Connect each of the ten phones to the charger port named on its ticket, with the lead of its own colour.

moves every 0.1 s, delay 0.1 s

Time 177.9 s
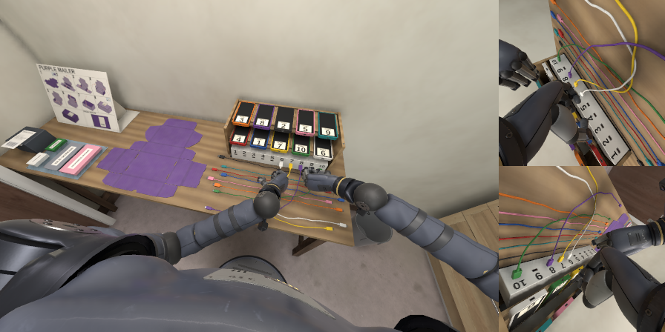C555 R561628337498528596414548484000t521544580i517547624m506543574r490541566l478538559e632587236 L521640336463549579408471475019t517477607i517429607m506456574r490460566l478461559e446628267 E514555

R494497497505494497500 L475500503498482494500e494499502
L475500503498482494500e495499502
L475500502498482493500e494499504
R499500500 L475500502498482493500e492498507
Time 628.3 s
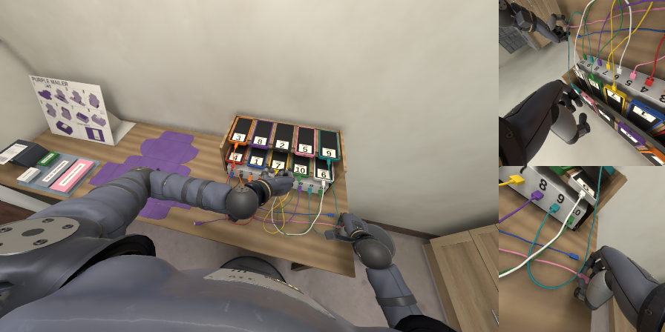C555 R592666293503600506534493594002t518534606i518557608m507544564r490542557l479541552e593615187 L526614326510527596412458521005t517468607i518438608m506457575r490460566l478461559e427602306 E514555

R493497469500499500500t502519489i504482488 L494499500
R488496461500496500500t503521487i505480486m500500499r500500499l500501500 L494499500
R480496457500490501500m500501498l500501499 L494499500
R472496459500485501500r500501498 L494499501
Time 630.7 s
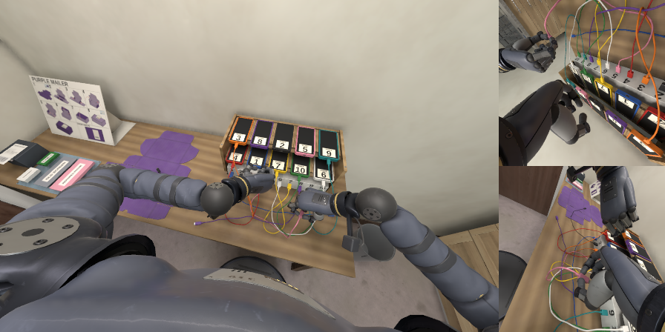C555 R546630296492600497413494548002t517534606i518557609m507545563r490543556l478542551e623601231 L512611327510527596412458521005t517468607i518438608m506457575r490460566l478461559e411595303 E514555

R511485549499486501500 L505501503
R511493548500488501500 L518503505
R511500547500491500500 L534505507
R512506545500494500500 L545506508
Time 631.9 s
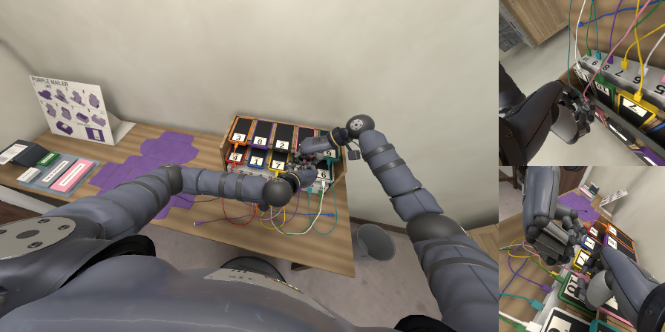C555 R556630344493599493402494521002t517534606i518557609m507545563r490543556l478542551e607595272 L548621337509526596412457520005t517468607i518438608m506457575r490460566l478461559e447603310 E514555

L508506503
hold
hold
hold
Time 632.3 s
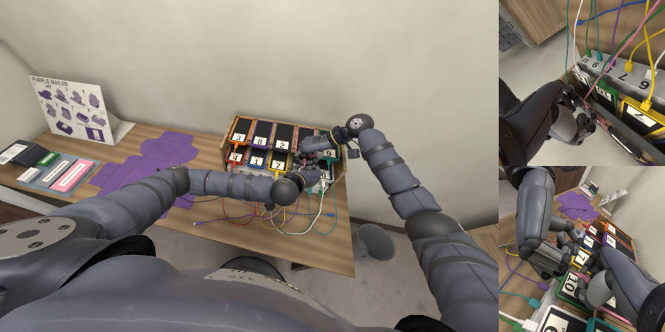C555 R557630345493600493402494521002t517534606i518557609m507545563r490543556l478542551e607595272 L553624338509526596412458520005t517468607i518438608m506457575r490460566l478461559e450604309 E514555

R500501503501501500500
R500501506503502500500
R500501506502502500500
R501500505 L500500500
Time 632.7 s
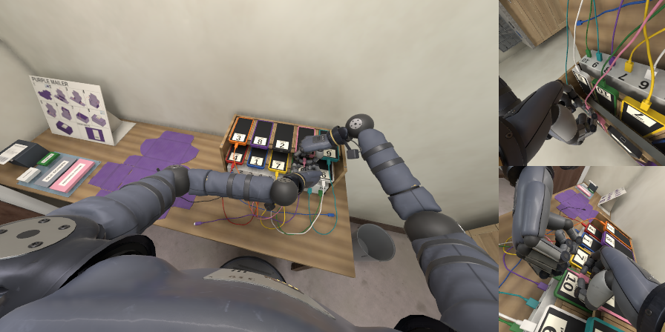C555 R557630346493600495403494522002t517534606i518557609m507545563r490543556l478542551e607595272 L552624338509526596412458520005t517468607i518438608m506457575r490460566l478461559e450604309 E514555

R501500505 L502500503
R501500505 L504501507
R501500504 L506503509
R501499503 L507504509
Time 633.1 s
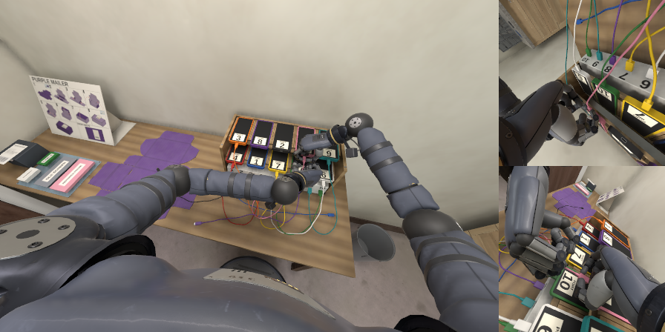C555 R557631348493600496403494523002t517534606i518557609m507545563r490543556l478542551e606595274 L553624340509526596412458520005t517468607i518438608m506457575r490460566l478461559e451604310 E514555

L506504508
R501500503 L505503508
L504504508
R501500503 L503503507
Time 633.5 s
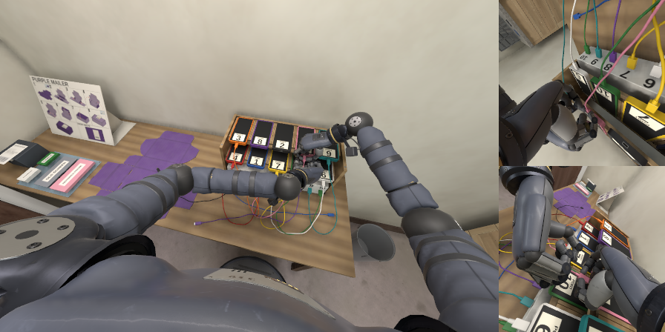C555 R557631349493600496403494523002t518534606i518557609m507545563r490543556l478542551e605594274 L555625343509526596412458520005t517468607i518438608m506457575r490460566l478461559e453603310 E514555

L502502505
hold
L500501501
hold
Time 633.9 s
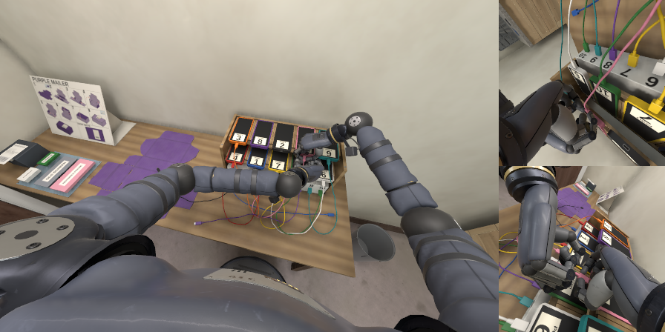C555 R557631350493600496403494523002t518534607i518557609m507545563r490543556l478542551e605594275 L557626345509526596412458520005t517468607i518438608m506457575r490460566l478461559e454603310 E514555

hold
hold
hold
L501501501
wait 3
L501502504
R502499503 L501503506
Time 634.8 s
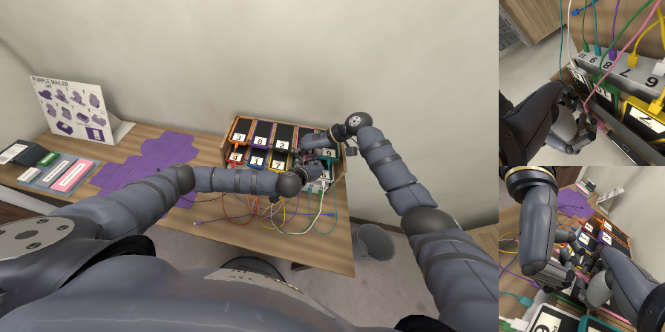C555 R557631350493600496403494523002t518534607i518557609m507545563r490543556l478542551e605594275 L557626345509526596412458520005t517468607i518438608m506457575r490460566l478461559e454603310 E514555

L502503507
L502503506
R502500502 L501502504
hold
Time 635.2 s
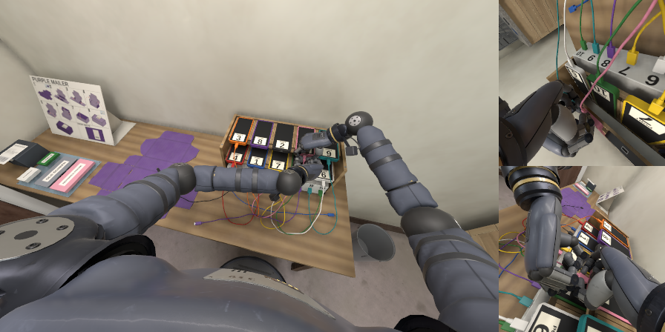C555 R558630350493600496403494523001t519535607i518557609m507545563r490543556l478542551e605594275 L557628348509526596412458520005t517468607i518438608m506457575r490460566l478461559e454603311 E514555

L500500501
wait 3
Lt500495500i500505500
hold
Li500505500
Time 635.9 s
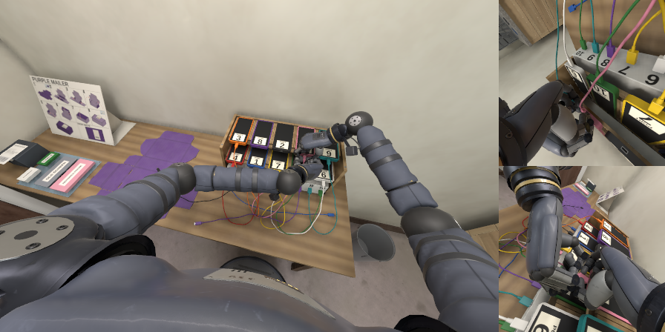C555 R558630350493600496403494523001t519535607i518557609m507545563r490543556l478542551e605594275 L557628348509526596412458520004t517467607i518439608m506457575r490460566l478461559e454603311 E514555

Li501506500
hold
Lt500499500i501506499
Lt501498500i501506498
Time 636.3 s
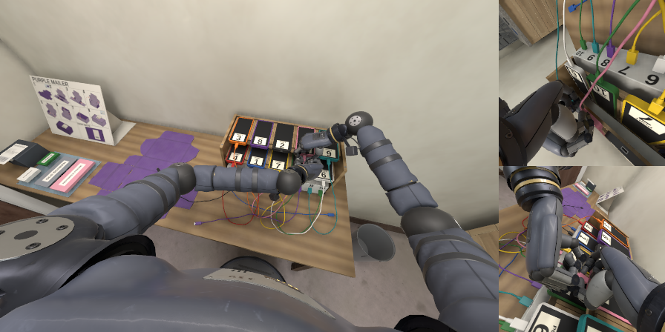C555 R558630350493600496403494523001t519535607i518557609m507545563r490543556l478542551e605594275 L557628348509526596412458520000t517463607i519446609m506457574r490460566l478461559e454603311 E514555

Lt500496500
Lt500496500i500501499
Lt500499499i500502498
Lt501491494i502511493m500500498r500499499l500500499
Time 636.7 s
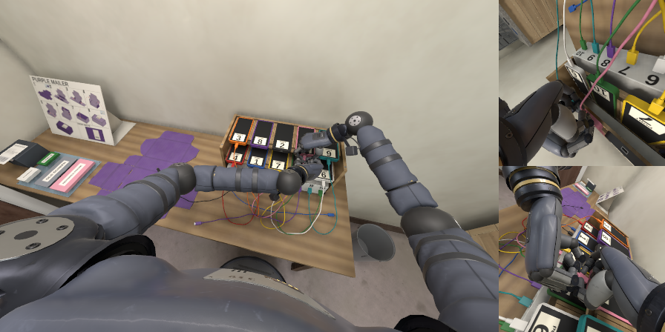C555 R558630350493600496403494523001t519535607i518557609m507545563r490543556l478542551e605594275 L557628348509526596412458520000t517461607i519447609m506457575r490460566l478461559e454603311 E514555

Lt503484489i504518487m500500497r500500497l501500497
Lt503479485i505521483m500500497
Lt503480486i505520484m500500497r500500497l501499497
Lm500500497r500500497
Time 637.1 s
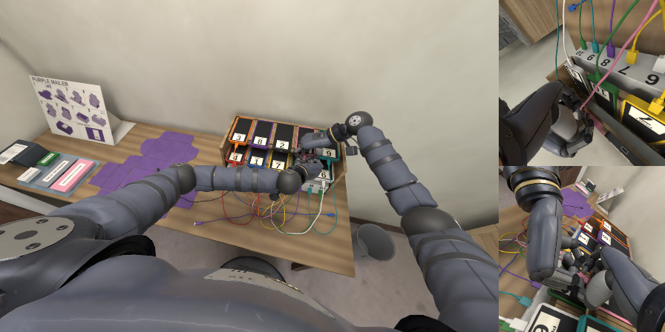C555 R557630350493600496403494523001t520535607i518557609m507545563r490543556l478542551e605594275 L557628348509526596412458520000t518459605i519450607m506457572r490460563l479461557e454603311 E514555

Lm500500497r500500497l500500498
Lm500500497r500500497l500500498
Rt500521486i505479485 Lm500500497l500500498
Lm500500497r500499497l500499498
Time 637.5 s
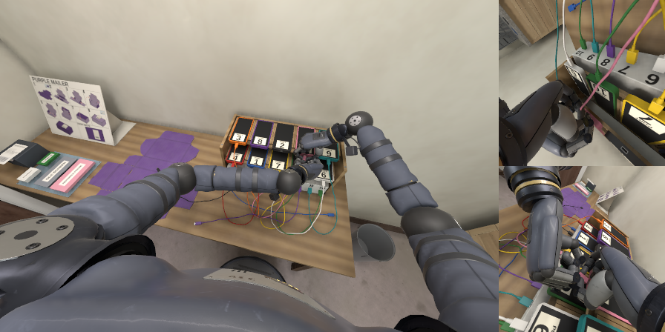C555 R558630350493600496403494523001t520535607i518557609m507545563r490543556l478542551e605594275 L557628348509526596412458520000t518459605i519450607m506457568r490460560l479460554e454603311 E514555

L501501501m500500497l500499498
L501501503
L501500504m500499498r500499499l500499499
L501500506t502484490i504517488l500499499
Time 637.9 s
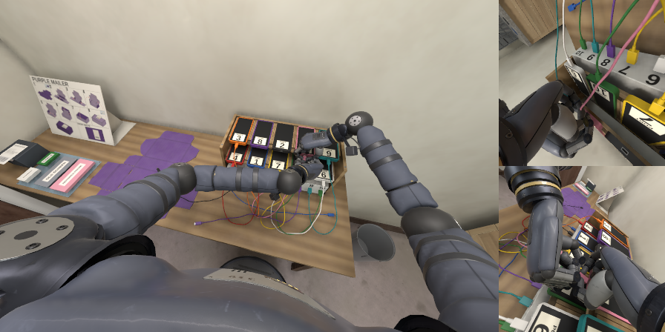C555 R558630350493600496403494523001t520535607i518557609m507545563r490543556l478542551e606594275 L558628349509526596412458520000t518459605i519450607m507457564r490459557l478459552e454603311 E514555

Lt502483489i504518487m500499499r499499499
Lt502482488i504518486r499499499
Lr500498499
hold
hold
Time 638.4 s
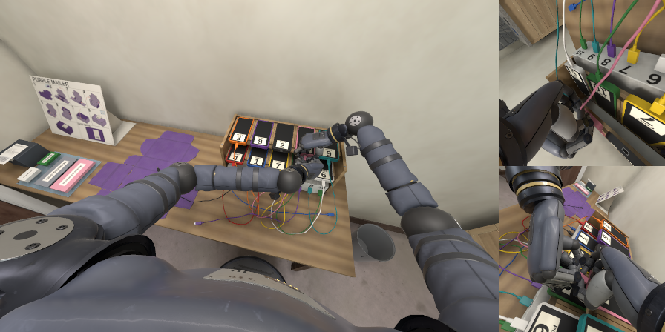C555 R558630350493600496403494523001t519535607i518557609m507545563r490543556l478542551e606594275 L558628349510527596412458521000t518459604i520450607m507455563r490457556l478458551e455602311 E514555

L500501507
R502500502 L500501509
L500501511
L500501513
R502501503t499521486i505479484 L500502514
L500502514
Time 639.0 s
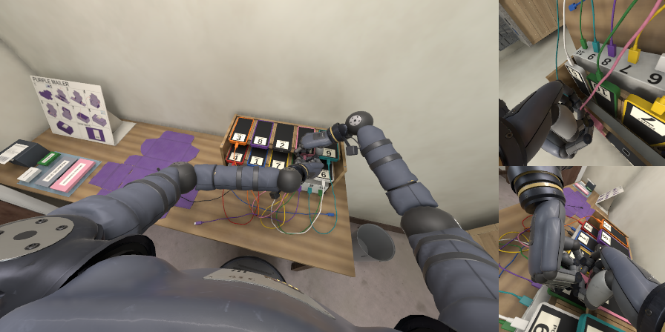C555 R558630350493600496403494523001t518535607i518557609m507545563r490543556l478542551e606594276 L558628350510527596412458521000t518459604i520450606m507455563r490457556l478458551e455602312 E514555

L499501513
L498501512
hold
hold
